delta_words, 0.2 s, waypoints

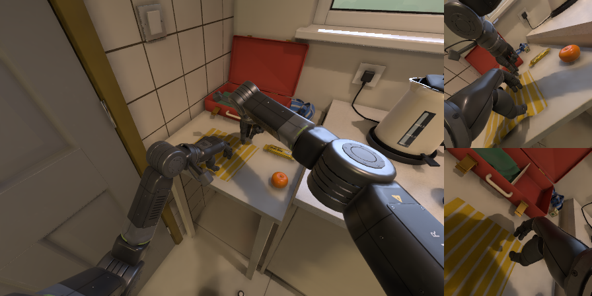R 86 447 533, -7 99 -10, 52 13 84, 35, tips 15 22 125, 24 73 125, 6 72 125, -10 40 66, -21 39 60. L -8 442 410, 26 92 29, -61 39 -69, 37, tips 15 -20 124, 24 -72 126, 6 -71 125, -9 -40 66, -22 -39 60. Base. Head 13 38. Camera 1335, -1 68 73, 100 2 0

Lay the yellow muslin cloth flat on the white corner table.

R right 4 up 15 near 13 tipaway 2 ccw 2 tipright 1 close 1t500500501i500499500m500500500r500500500l500500500 L left 26 up 12 away 32 tipnear 4 ccw 1 tipleft 3 close 2t500498500i500500500r500500500l500500500 B500501500 E500501
